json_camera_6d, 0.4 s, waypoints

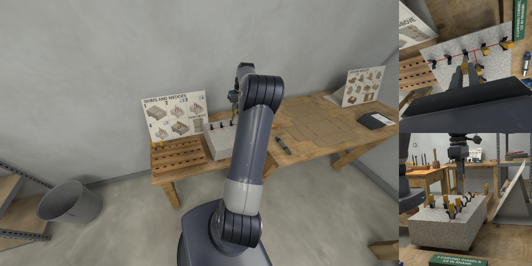R 211 -138 785, -1 67 74, 96 -20 19, 15. Base. Camera 699, 0 -68 -74
{"arm": {"position": [0.211, -0.138, 0.785], "rotation": [-0.278, -0.712, 0.645, 0.960, -0.199, 0.195], "gripper": 0.015}, "base": [0.000, 0.000, 0.000]}

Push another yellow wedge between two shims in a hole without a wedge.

{"arm": {"position": [0.211, -0.102, 0.822], "rotation": [-0.270, -0.719, 0.641, 0.963, -0.194, 0.187], "gripper": 0.000}, "base": [0.000, 0.000, 0.000]}
